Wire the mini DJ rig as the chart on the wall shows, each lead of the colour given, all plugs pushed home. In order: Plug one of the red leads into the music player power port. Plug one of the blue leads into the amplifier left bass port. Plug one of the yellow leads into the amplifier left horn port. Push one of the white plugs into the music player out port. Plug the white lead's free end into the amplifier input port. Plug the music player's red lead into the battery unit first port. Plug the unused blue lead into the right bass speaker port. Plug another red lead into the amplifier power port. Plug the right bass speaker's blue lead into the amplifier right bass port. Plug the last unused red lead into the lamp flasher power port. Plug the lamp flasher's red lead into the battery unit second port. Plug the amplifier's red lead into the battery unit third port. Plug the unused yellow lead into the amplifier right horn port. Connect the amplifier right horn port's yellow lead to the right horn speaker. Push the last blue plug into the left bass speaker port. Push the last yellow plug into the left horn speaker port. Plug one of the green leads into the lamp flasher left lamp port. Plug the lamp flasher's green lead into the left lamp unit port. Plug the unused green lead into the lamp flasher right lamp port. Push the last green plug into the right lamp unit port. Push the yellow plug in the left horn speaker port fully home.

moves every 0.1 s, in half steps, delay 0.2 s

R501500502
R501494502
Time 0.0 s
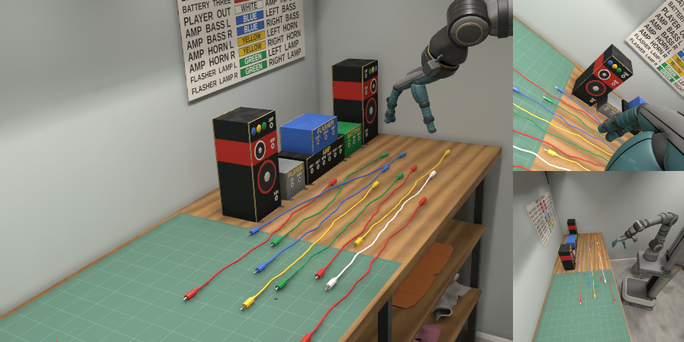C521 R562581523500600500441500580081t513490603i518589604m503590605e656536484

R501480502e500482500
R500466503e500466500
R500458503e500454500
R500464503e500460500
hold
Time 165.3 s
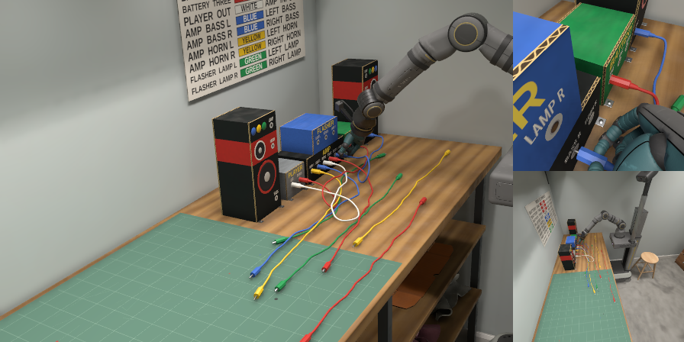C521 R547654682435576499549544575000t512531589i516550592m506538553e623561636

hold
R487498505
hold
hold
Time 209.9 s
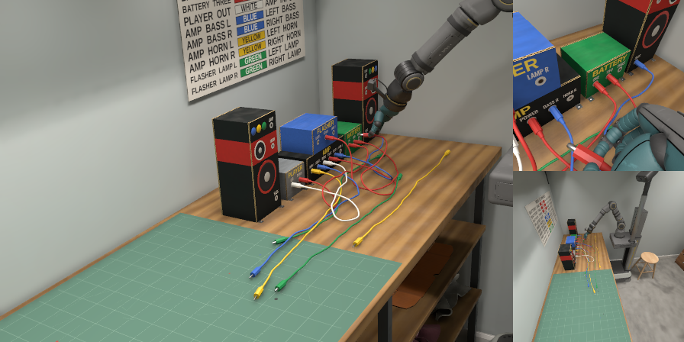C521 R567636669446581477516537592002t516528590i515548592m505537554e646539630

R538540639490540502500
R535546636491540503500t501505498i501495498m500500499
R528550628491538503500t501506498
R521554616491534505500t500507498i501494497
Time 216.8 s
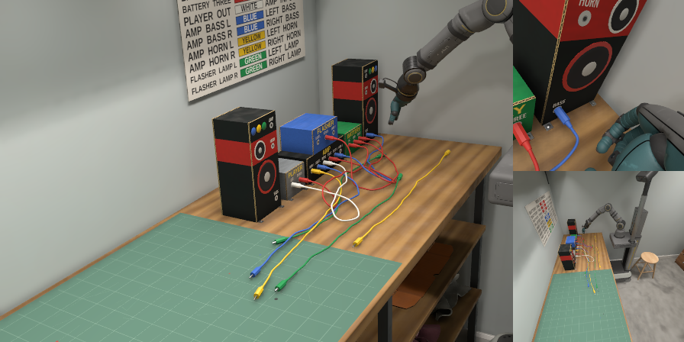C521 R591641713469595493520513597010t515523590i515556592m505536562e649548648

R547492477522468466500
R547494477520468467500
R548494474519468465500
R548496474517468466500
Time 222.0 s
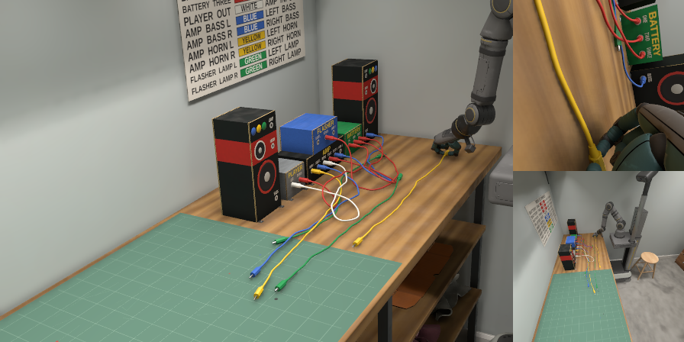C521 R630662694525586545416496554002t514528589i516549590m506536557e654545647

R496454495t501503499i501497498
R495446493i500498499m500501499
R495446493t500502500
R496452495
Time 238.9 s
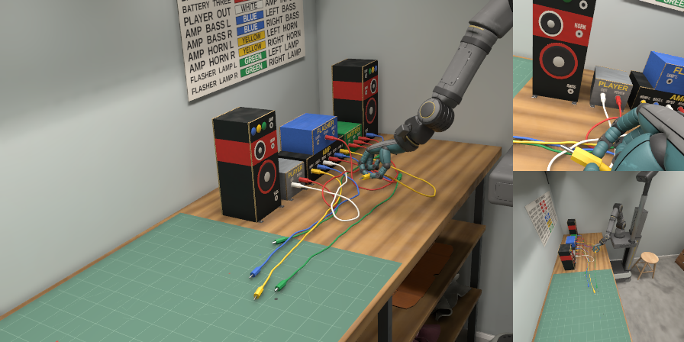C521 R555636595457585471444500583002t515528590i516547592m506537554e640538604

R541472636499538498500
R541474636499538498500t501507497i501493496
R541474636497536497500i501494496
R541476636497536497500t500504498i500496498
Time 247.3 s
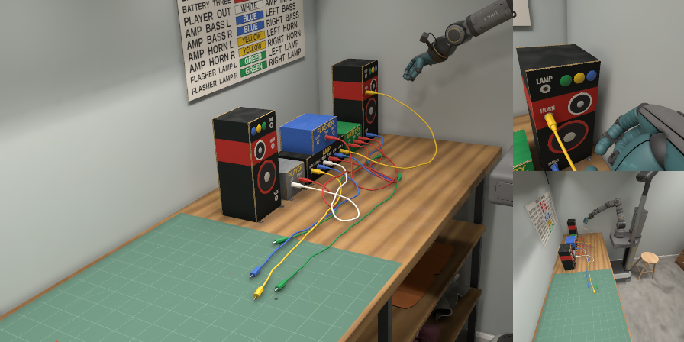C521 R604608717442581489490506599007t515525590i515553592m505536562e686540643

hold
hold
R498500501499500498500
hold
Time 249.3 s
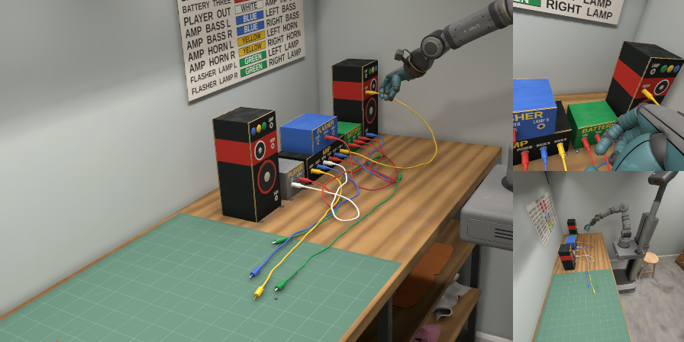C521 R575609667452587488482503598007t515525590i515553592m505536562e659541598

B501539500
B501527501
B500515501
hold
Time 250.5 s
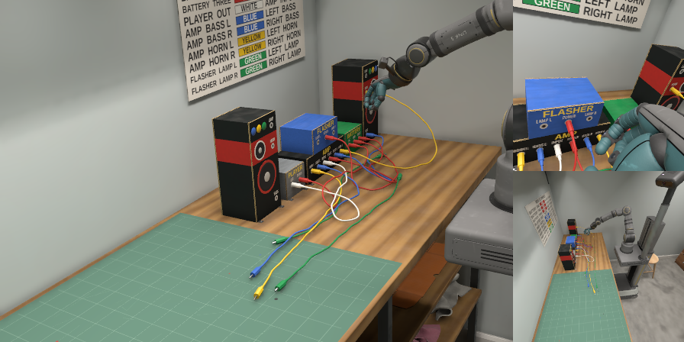C521 R563610648452587488481504598008t515525590i515554592m505537562e645541577

R444526422501482502500t500499500
R435532409503478501500
R427536397503474501500
R422538390503472501500
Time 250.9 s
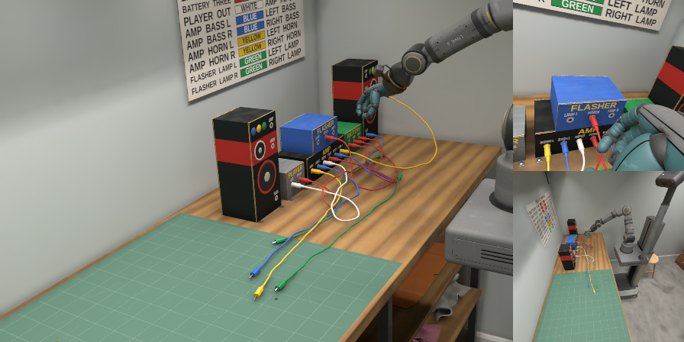C521 R556613638452586484474503596010t515523590i514556591m505537562e642539576

R421538386501472502500
R420538384501472502500
R420540384501472502500
R420540384501474502500
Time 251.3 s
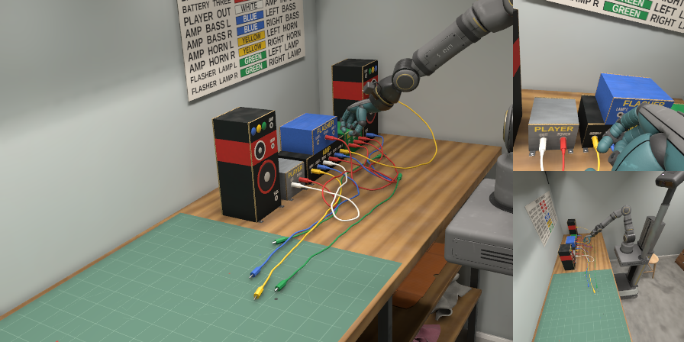C521 R544619621454586479460501592011t515523590i514556591m505537562e634536573

R421538386501474502500e413494465
R418538385501474502500e418500468
R419538387501472502500e419508470
R418540385501472504500e416512467
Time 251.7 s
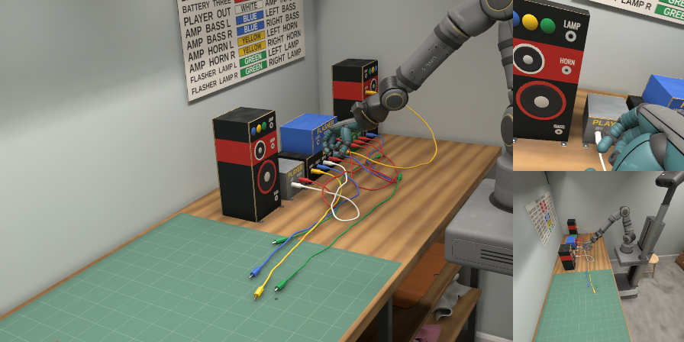C521 R531626602457586472447501585011t515523590i514556591m505537562e620534567

R418540385501472504500e416516462
R420542384501472504500e416520460
R420542384503472501500e416526456
R420542384501472502500e416530449
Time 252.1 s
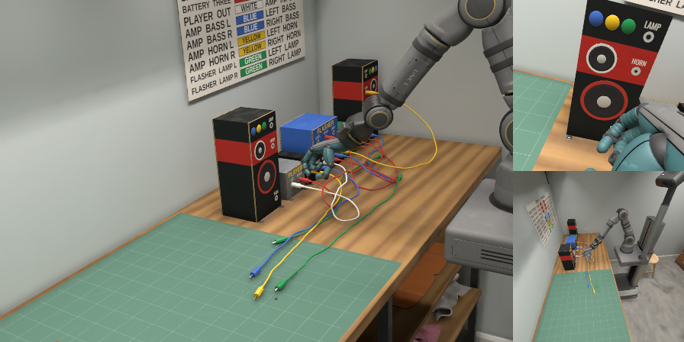C521 R519632584460585466435500576011t515523590i514556591m505537562e607536563

R420544384501472502500e419536446
R422546384501472504500e421542446
R424548389501474504500e426548448
R428550394501474504500
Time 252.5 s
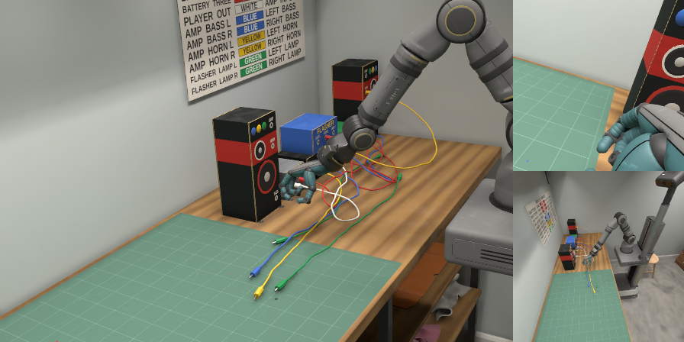C521 R506639566465585461424499565011t515523590i514556591m505537562e594540556

R437550408501476502500
R446548422501480502500
R460542442499484503500
R472538459499488503500
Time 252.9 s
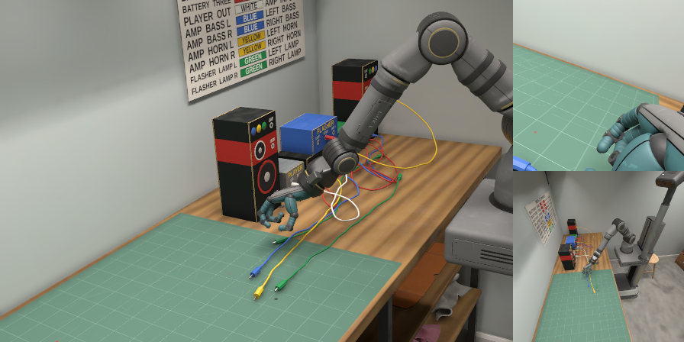C521 R495647549470585457416497553011t515523590i514556591m505537562e583548549

R486526478
R494514489
hold
hold
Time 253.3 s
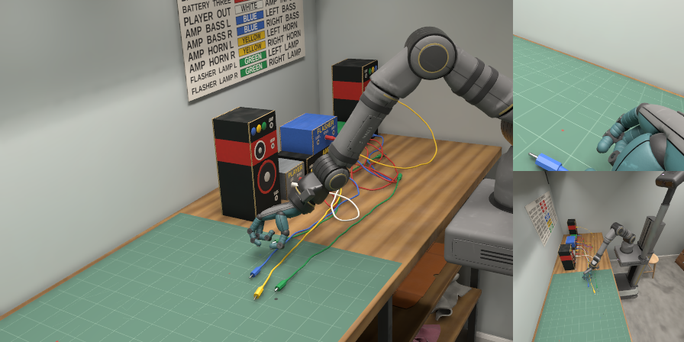C521 R490653542472585455412497548011t515523590i514556591m505537562e577554547

hold
R495506493
R489516483
R481526471
R479534465e476536462
R479538465500498500500e477538455
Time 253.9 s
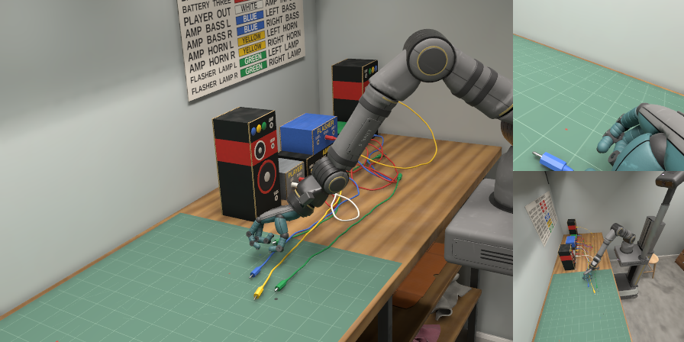C521 R490654541472585455412497548011t515523590i514556591m505537562e576556545

R483536470e479538454
R486530478
R490524484
hold
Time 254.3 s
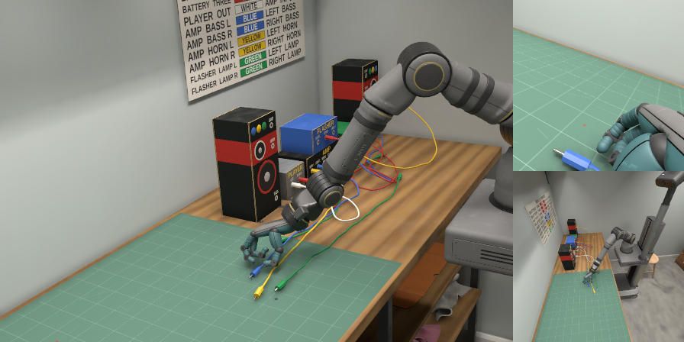C521 R486660536473585455412497547011t515523590i514556591m505537562e572561539

hold
hold
hold
Rt500505500i501495500
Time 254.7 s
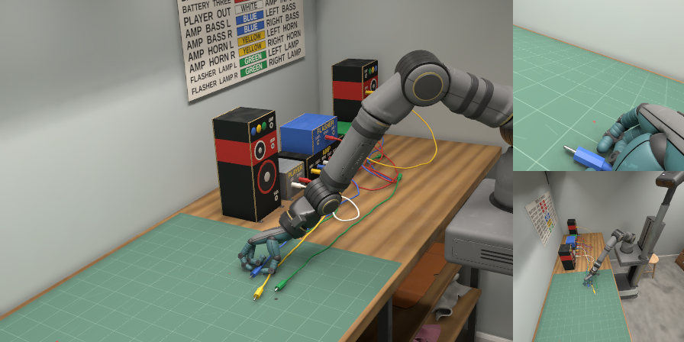C521 R485662534473585455412497547011t515523590i514556591m505537562e571564537

hold
hold
Ri500495500
R501504502i500495500
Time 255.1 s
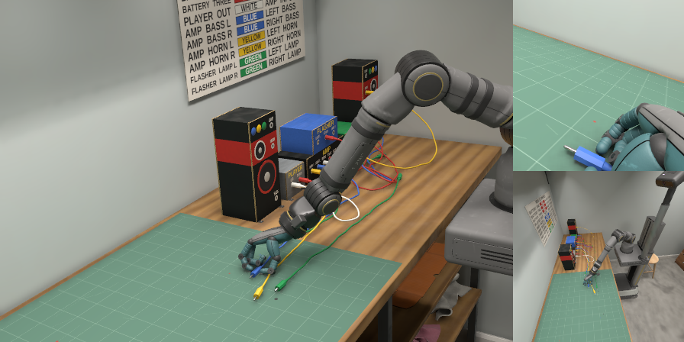C521 R485662534473585455412497547007t515525590i515553592m505537562e571564537

Ri500495500
Rt499498500i500499500
Rt500502499i501496498
Rt500506498i501493497m500500497
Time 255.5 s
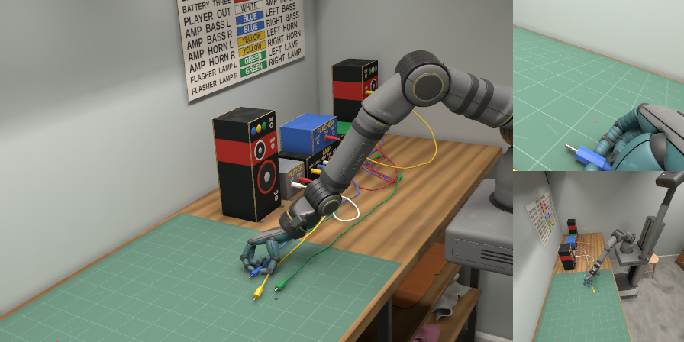C521 R485662533473585455412497547003t515527590i515549592m505536562e571564537

Rt500508497i501492496
Ri501493496
Rt500508497m501500497
R501500502
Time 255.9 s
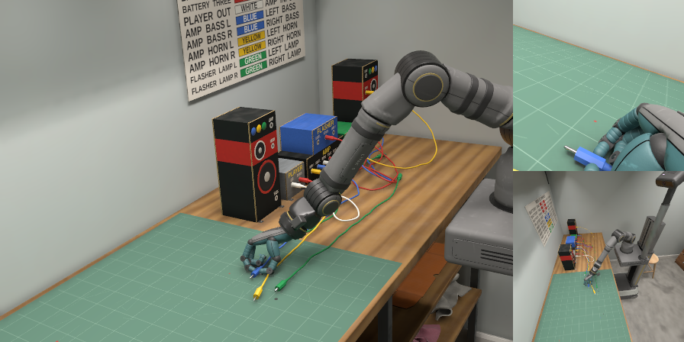C521 R485663533473585455412497547002t516527590i515547591m505536560e571564537

R501496504i501493497m500500497
R501486504
R502474506t500507498i501494497m500500497
R503460508t500505499i501496498
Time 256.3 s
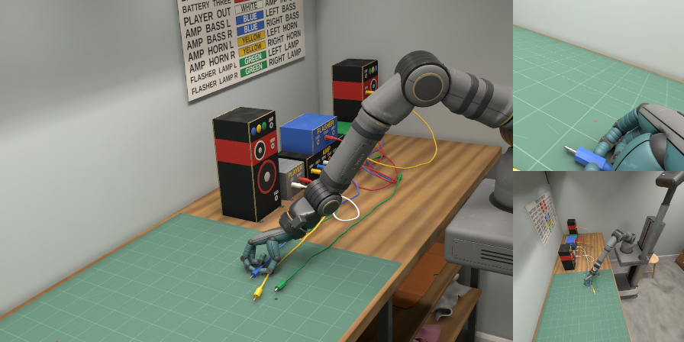C521 R485663533473585455412497547002t515527590i516547591m506536557e571564537

R503448508t500504499m500501498
R505444509
R505446509m500501500
R505458507m500500501
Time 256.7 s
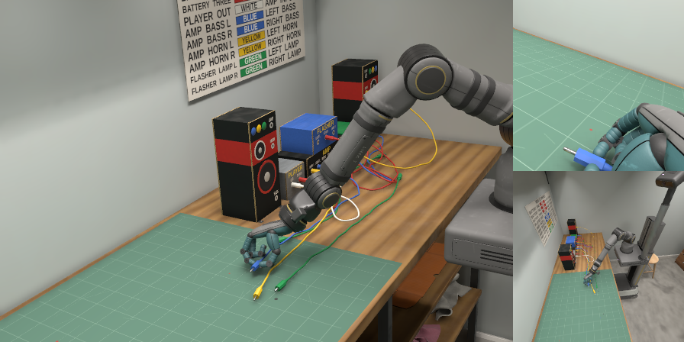C521 R485658534472585455412497547002t515527590i516547592m506537554e573561538

R501474504
hold
hold
R501498502
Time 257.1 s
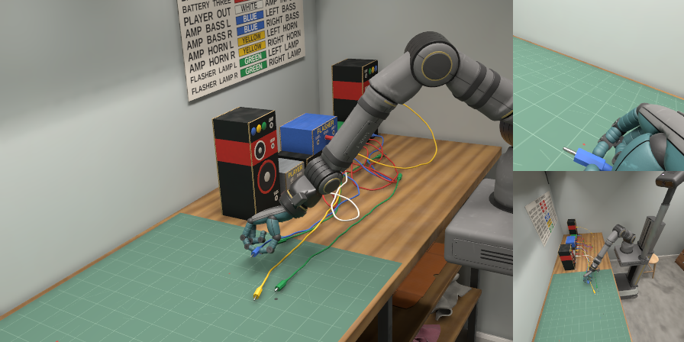C521 R486651535472585455412496547003t515527591i516547592m505537554e576556540

hold
R503496501499502498500
R502484506496508495500
R505470513493516488500
R510458528489526481500
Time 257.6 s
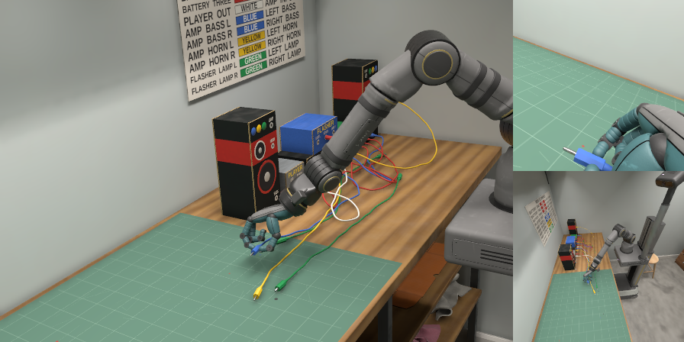C521 R486650535473585455412497547003t515527591i516547592m505537554e576555540

R517452541489532476500
R522456554488536472500
R524462561490538472500
R526468567490538472500
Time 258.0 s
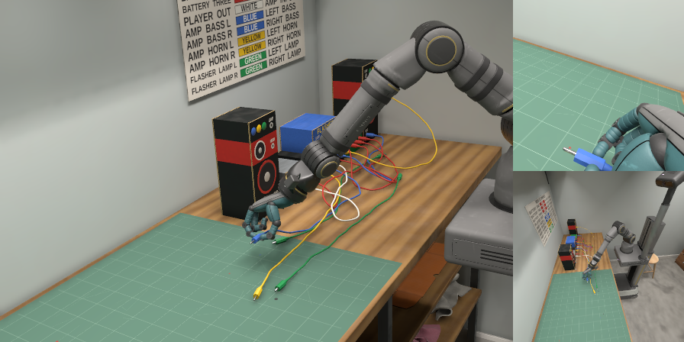C521 R488644539475585454420508559003t515527591i516547592m505537554e579551545

R529474568492538471500
R529480570494538470500e518494544
R529486570494540470500e513498536
R529490570496542472500
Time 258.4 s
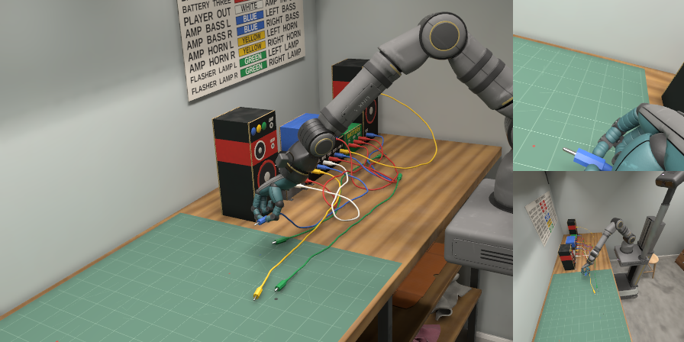C521 R492639549478586454436523574002t514527591i516547592m505537554e584548554

R529492570499542475500
R529496570504542475500
R529498570507544478500
R529500570508544482500
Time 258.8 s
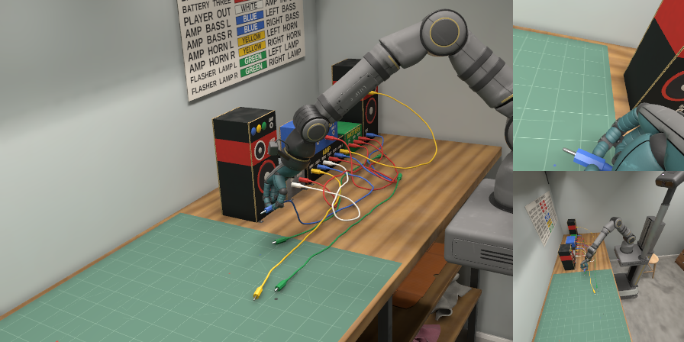C521 R496638560481588457459532585002t514527591i516547592m505537554e585548559

R529502570512546485500
R529504568513546489500
R529508568516546492500
R529510568518546496500
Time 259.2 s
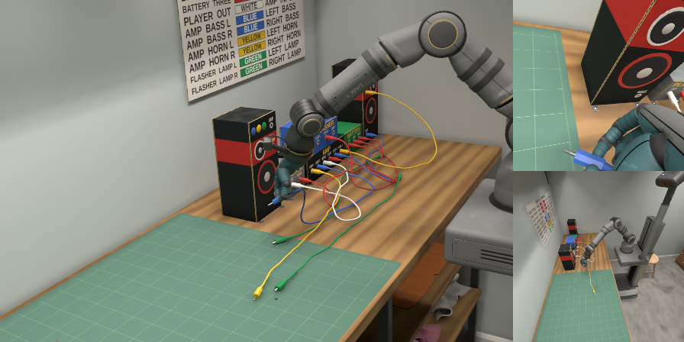C521 R501638572481592466484531594002t514527591i516547592m505537554e585548558

R527512569520544501500
R526516567521544505500
R526520567520544508500
R526524565521544512500
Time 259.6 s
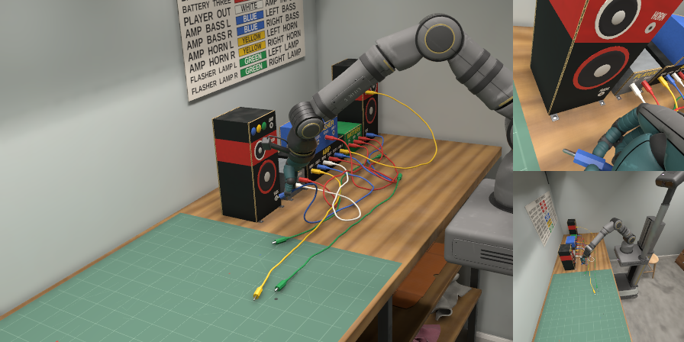C521 R505640583476595480508522597002t514527591i516547592m505537554e583549557

R524526566520542514500e480518480
R519530563521542518500
R516534562520540520500
R510538562518540521500t501505498
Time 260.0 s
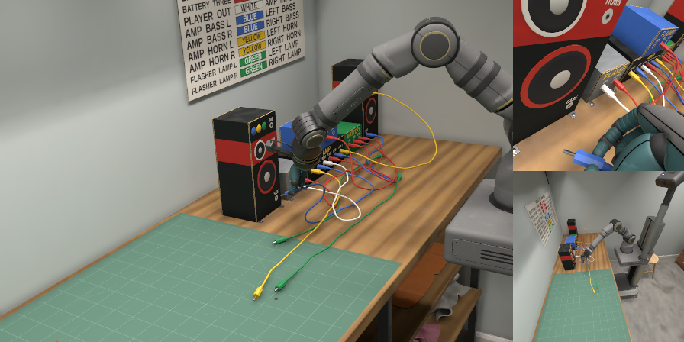C521 R509644594467594497530513594002t514527591i516547592m505537554e581551555

R504544558516538522500t501504498i500496498
R496546553514534521500
R488548545513528519500t501505498
R485540535509518512500t501504498m500500499
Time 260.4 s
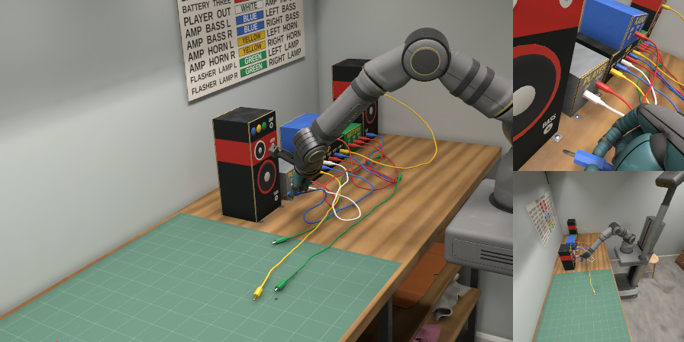C521 R510650604458590514549509587003t515527590i515547592m505537554e576556552

R484530527505510507500t501505498
hold
hold
Rm500500501
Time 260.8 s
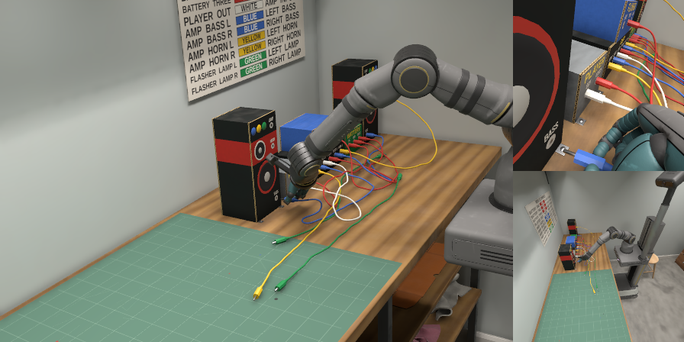C521 R507656610454586523557509582003t515527590i515547592m505537554e571564553

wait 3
R500500500
hold
hold
R495500504504506505500
R492500507508510510500
R490500508
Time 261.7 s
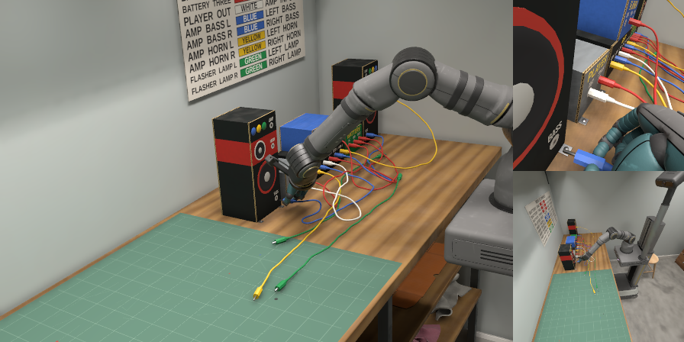C521 R507657610454586523557509582002t515527590i515547592m505537554e570565553

R495500508505506507500
R494498506
R494500506
R492500507
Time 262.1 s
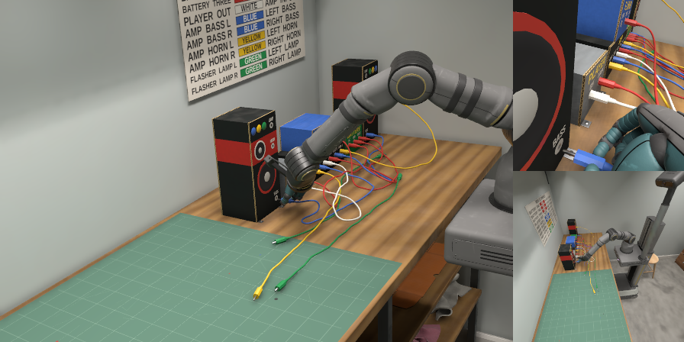C521 R505657611452583528560509579002t515527590i515547592m505537554e569567552

R492500507
hold
Ri501495498
Rt501505498i501494497m500500499
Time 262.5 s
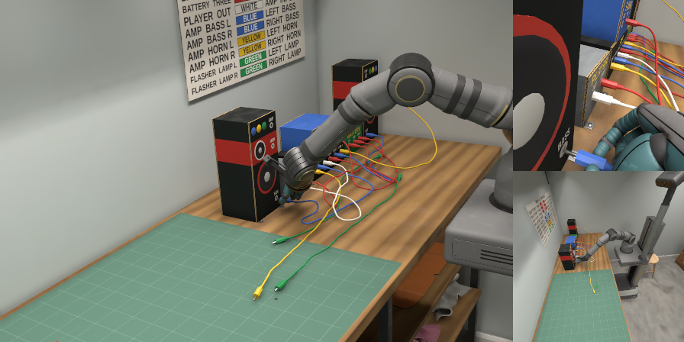C521 R504657612451583528561509579002t514527590i515547592m505537554e569568553

Rt501506498
Rt501507498i501493497
Ri502492496m500501499
R499500503t502508497
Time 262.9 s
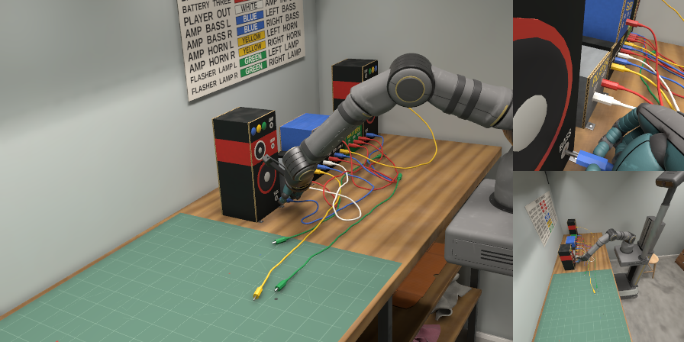C521 R504657612451583528561509579002t514527590i515547592m505537554e569568553

R504500499
R506498498
R507496495t501505498i499494497
Rt501503499i499496498
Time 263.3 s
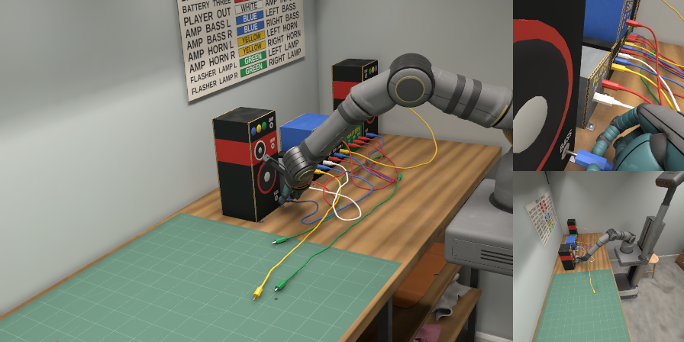C521 R504657612451582528561509579002t514528590i517547592m505538553e569568553

R502496499m500499501
R499498503
R495498504
R494498506
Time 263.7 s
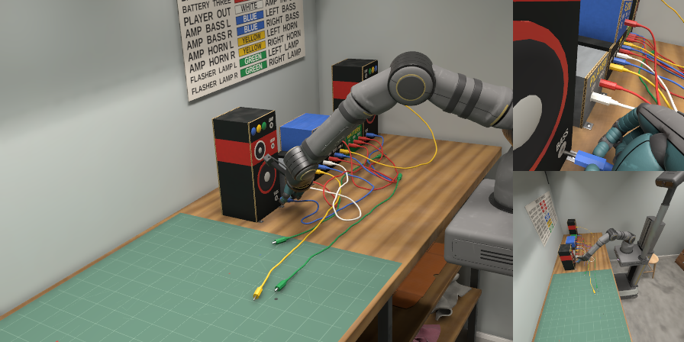C521 R505656611451583528561509579003t515527590i516547592m505538553e569567552

R492498507
R494498506
hold
R497500503t501504499m500500501
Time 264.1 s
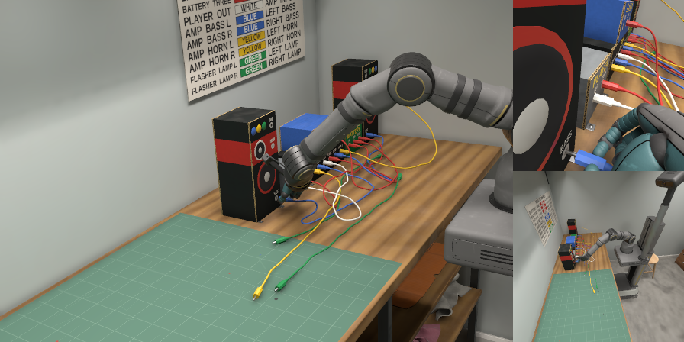C521 R504656612451583528561509579002t515527591i516547592m505537554e569568553

Rt502505498i501495497
Rt502506498i501494497m500500499
Rt502507497m500501499
Rt502509496i502492495
